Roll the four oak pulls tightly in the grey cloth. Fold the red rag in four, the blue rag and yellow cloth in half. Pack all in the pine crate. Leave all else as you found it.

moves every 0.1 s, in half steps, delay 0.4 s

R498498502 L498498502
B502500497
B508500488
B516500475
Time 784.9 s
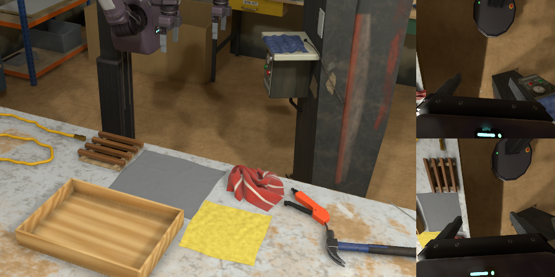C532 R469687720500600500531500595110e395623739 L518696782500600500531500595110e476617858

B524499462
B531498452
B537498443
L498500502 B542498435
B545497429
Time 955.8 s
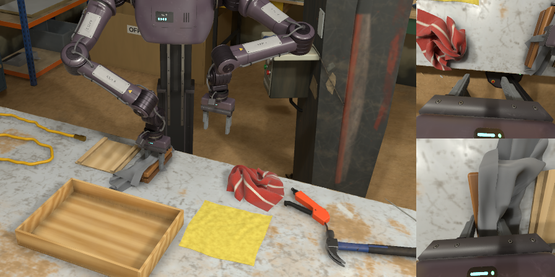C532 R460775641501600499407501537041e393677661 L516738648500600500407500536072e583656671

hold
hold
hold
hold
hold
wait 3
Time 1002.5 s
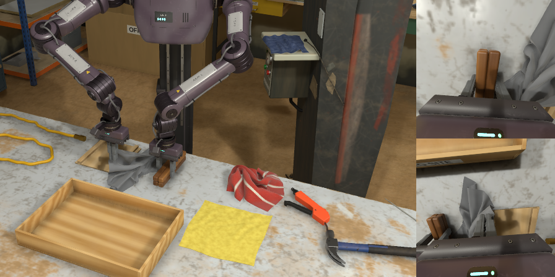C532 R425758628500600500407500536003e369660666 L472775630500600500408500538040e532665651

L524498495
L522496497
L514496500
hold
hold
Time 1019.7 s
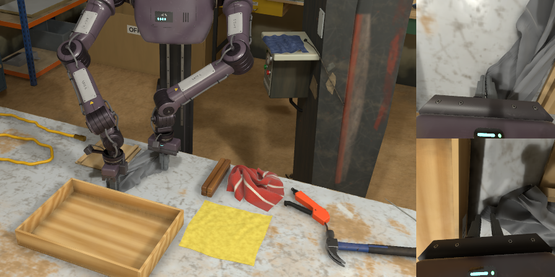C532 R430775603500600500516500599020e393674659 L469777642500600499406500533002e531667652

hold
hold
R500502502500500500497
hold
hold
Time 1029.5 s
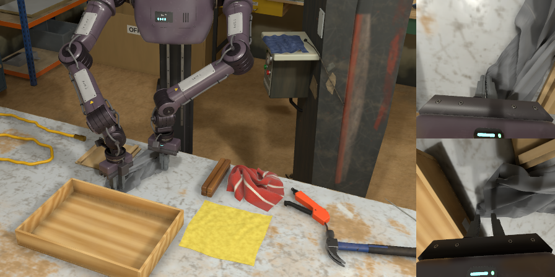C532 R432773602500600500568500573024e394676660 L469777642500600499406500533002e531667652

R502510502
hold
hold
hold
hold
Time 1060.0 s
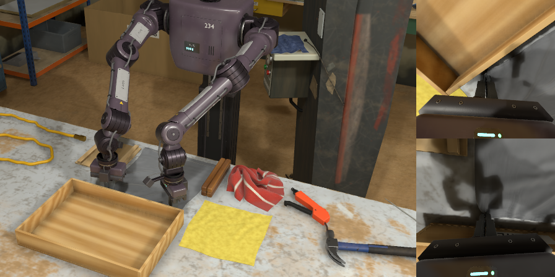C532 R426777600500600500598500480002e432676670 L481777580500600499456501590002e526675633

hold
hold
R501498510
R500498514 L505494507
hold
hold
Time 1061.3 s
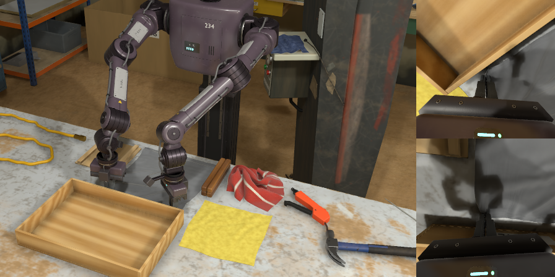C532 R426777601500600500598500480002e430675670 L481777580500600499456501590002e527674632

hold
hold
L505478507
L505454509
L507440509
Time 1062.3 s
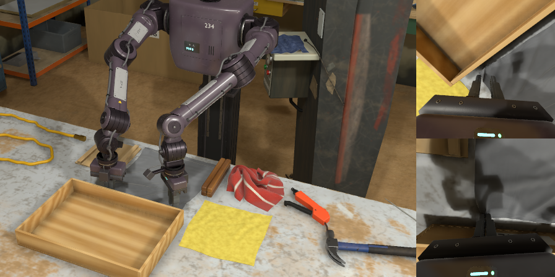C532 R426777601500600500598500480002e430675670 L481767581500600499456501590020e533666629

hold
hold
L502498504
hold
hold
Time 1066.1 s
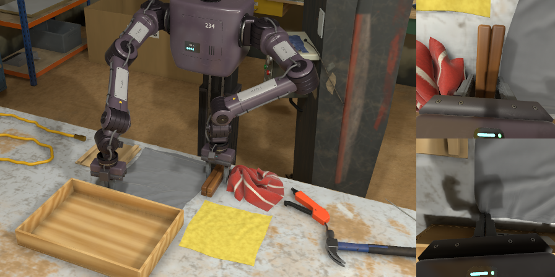C532 R426777601500600500598500480002e431675670 L517777627500600499407500537048e582672629

hold
L498498502500500500494
hold
hold
hold
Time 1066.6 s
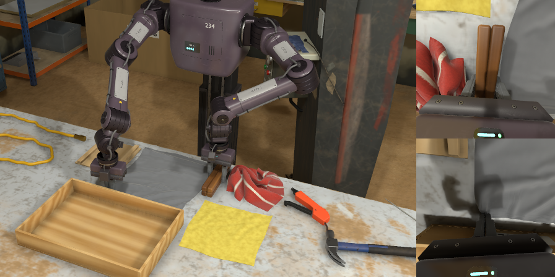C532 R426777601500600500598500480002e431675670 L517776627500600499407500537040e582672629

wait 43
L498498502
L498498500
hold
L498498502
hold
hold
L498492502
L498486502
L494476503
L492470503
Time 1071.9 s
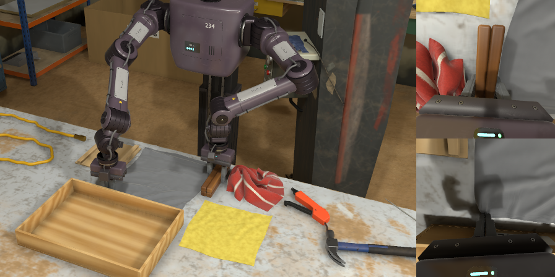C532 R426777601500600500598500480002e431675670 L517776626500600499407500537039e582672629

L494478503
hold
hold
hold
hold
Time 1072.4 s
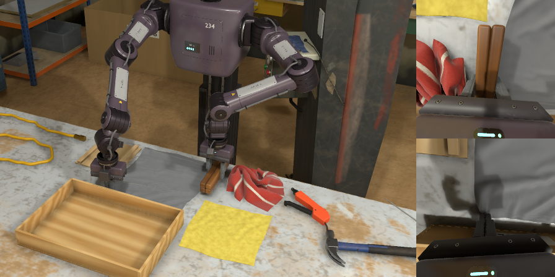C532 R426777601500600500598500480002e431675670 L516772627500600499407500537039e582670629

L498496502
hold
hold
hold
L500498502
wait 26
L484496500500486500500
L468494498500474500500
L461494496500470500500
L461494496500468500500
L464494498500468500500
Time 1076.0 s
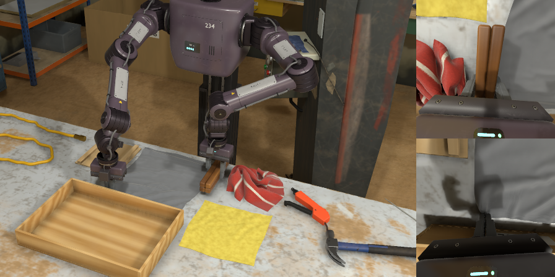C532 R426777601500600500598500480002e431675670 L515772626500600500406500535039e581670629

L464494498498468500500
L463494496498468500500e457500493
L463494496500470500500e461502494
L463494496500470500500e463508496
L466496498500468500500
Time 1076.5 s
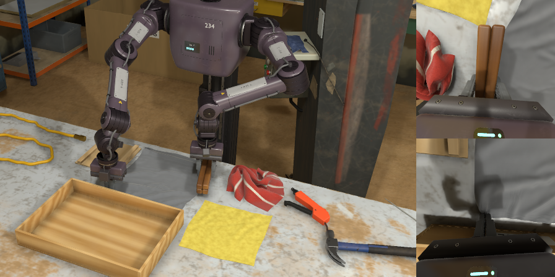C532 R426777601500600500598500480002e431675670 L506771625500600500400500509039e573672627

L464496498500466500500
L462496498500466500500
L460498499500466500500
L460498499498464500500e456500501
L462498500498464500500e450488500
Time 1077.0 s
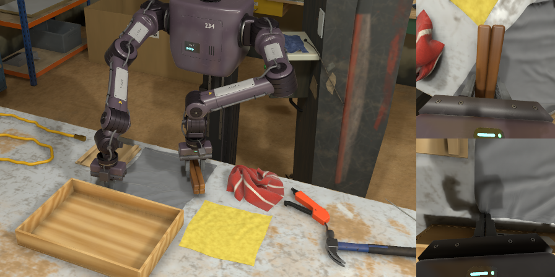C532 R426777601500600500598500480002e430675670 L495770623500600500403500476039e562674626

L460498499500464500500
L462498498500464500500
L462498498500466500500
L462498498500466500500
L462498498498464500500
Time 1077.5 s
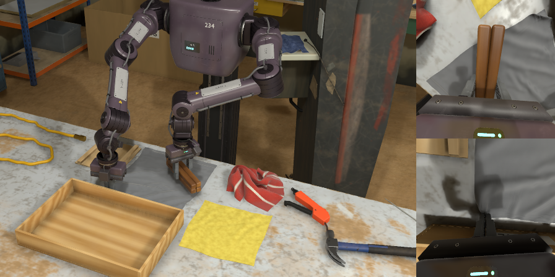C532 R426777601500600500598500480002e431675670 L484771622500600500417500444039e551674626

L462498498498464500500e455498509
L462498500500466500500e449490510
L462498498500466500500e453498513
L464500498498466500500e457506515
L480510500498480500500
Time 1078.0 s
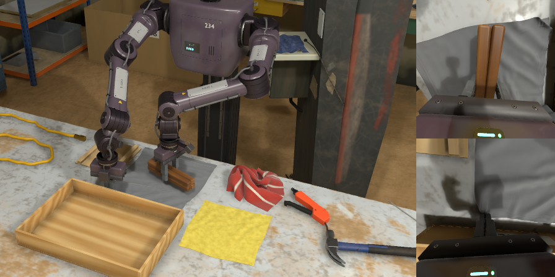C532 R426777601500600500598500480002e430675670 L474771621501600500438501422039e543677628

L496518500500494500500
L502516502
L502510502
L502504502
hold
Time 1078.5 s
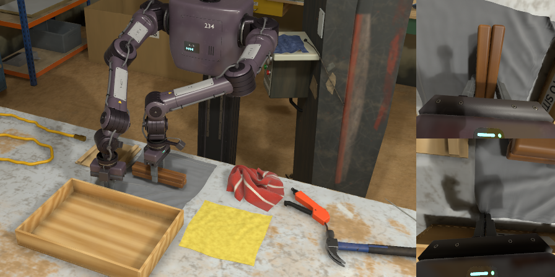C532 R425777601500600500598500480002e430675670 L465773621501600500463500407039e532678631

hold
hold
hold
hold
hold
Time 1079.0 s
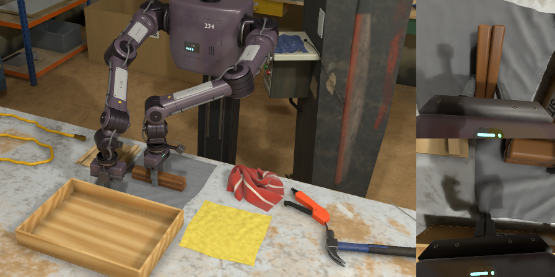C532 R426777601500600500598500480002e430675670 L465775621501600500463501407039e532679631

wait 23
L502498502
L502500502
L502502502
hold
hold
hold
hold
L502498502500500500514
hold
hold
hold
hold
hold
hold
hold
hold
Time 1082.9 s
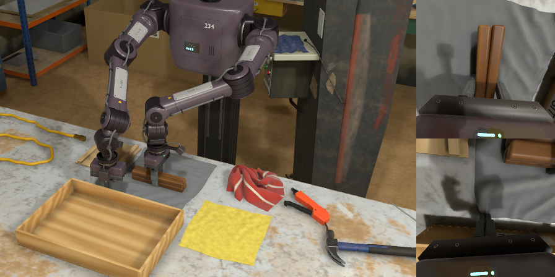C532 R426777601500600500598500480002e430675670 L465776620501600501463501407039e532679631

hold
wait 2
L500484504
L500458504
L502442502e507466493
L502438502e503450494
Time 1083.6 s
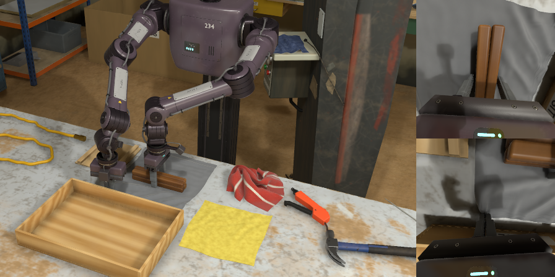C532 R426777601500600500598500480002e430675670 L465776620501600501463501407053e532679631

L502452502e496456496
L502476502500500500500e494480499
Le494496501
R501496506
hold
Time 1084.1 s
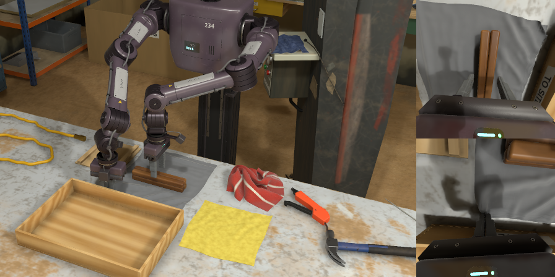C532 R426777601500600500598500480002e431675670 L465763621501600500463500407053e533669629

hold
hold
hold
hold
L504500502
hold
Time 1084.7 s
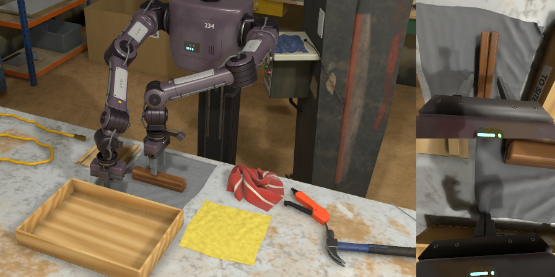C532 R426776601500600500598500480002e430675670 L465763621501600500463501407053e533668629

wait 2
L507498487500486500470e500494502
L513496472500470500500e500484500
L516496466500466500500e498486498
L516496466500466500500e500488500
L516498464498466500500e500494500
L516498466498466500500
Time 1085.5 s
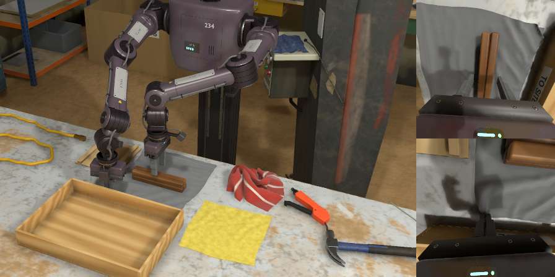C532 R426776601500600500598500480002e430675670 L466763619501600501470501405053e534667629

L516496468500466500500
L516496468500466500500
L516498466500466500500
L516498466500466500500
L516498468500466500500e494502503
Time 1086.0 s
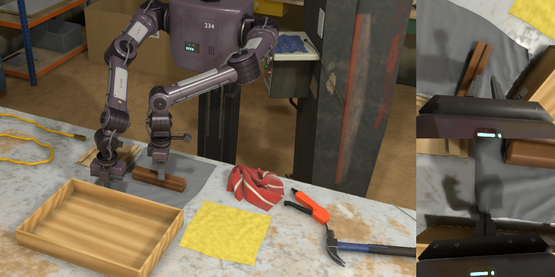C532 R426776601500600500598500480002e430675670 L470762609500600500502500400023e536666628

L514498468500466500500e489494505
L511500473498468500500e486500504
L507504477498468500500
L508508481500468500500
L508508481500468500500
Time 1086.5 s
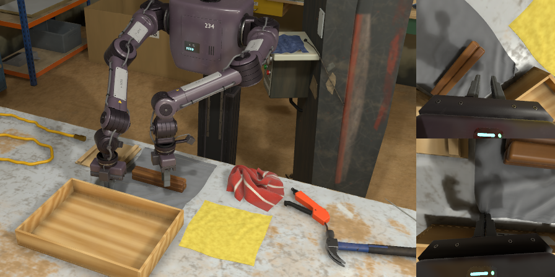C532 R426777601500600500598500480002e430675670 L474762599500600501535501406023e536666628

L508506481500468500500
L508506481500468500500
L508506481498468500500
L508506481498468500500
L506506481500466500500
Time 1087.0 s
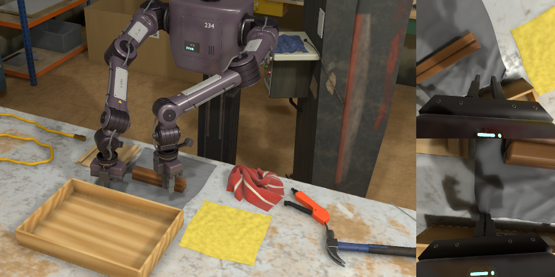C532 R426777601500600500598500480002e430675670 L476764592500600501562501421023e534669629

L506508483500466500500
L508506483500468500500
L508506483500470500500
L507502491498482500500
hold
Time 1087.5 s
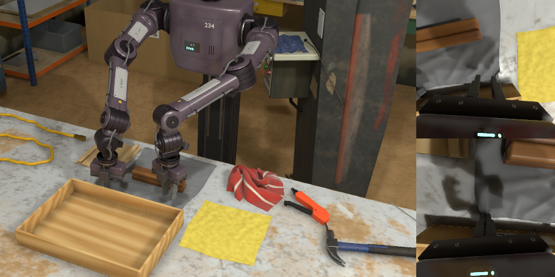C532 R426776601500600500598500480002e430675670 L477766585500600501583501445023e530673631

hold
L503498506500500500500
hold
hold
L505498507
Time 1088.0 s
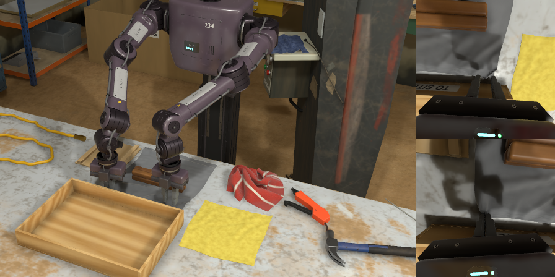C532 R426777601500600500598500480002e430675670 L478768582500600500592500460023e528675632

hold
L507500505500508500500
L509504505500524500500
L509508505500536500500
L508508503500538500500
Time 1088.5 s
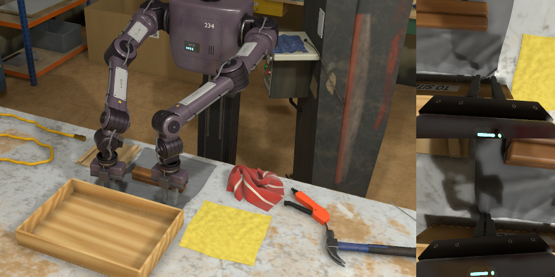C532 R425777601500600500598500480002e430675670 L478768582500600501592500460023e527675632

L510508503500538500500
L511508505500538500500
L511508505500538500500
L511508505500538500500e494500503
L509508505500538500500
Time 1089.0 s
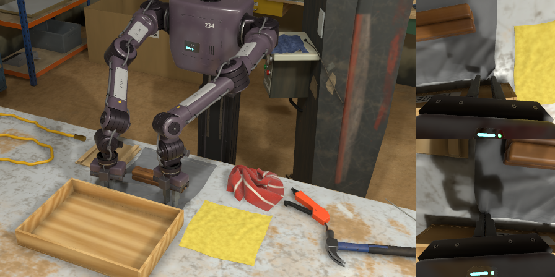C532 R426777601500600500598500480002e430675670 L479770581500600501578500437023e527675633

L510508503500538500500
L508514503500530500500
L507520505
L503520508
L503514506
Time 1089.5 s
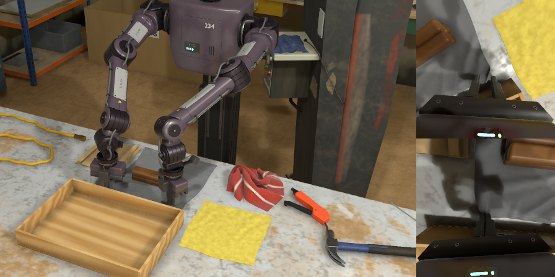C532 R426777601500600500598500480002e430675670 L481773581500600501553500415023e528674632

L505508506
L505502506500500502497
hold
L505502507500500500500
L505502507500500500496
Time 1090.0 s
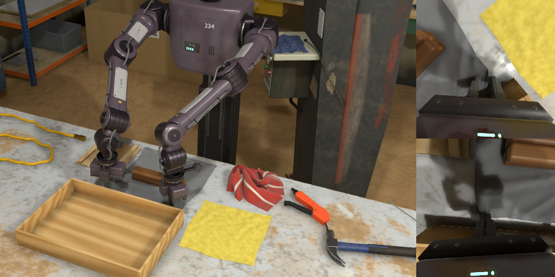C532 R426777601500600500598500480002e430675670 L481777581501600501541500409023e525678634

hold
hold
hold
hold
L505502507500500500497
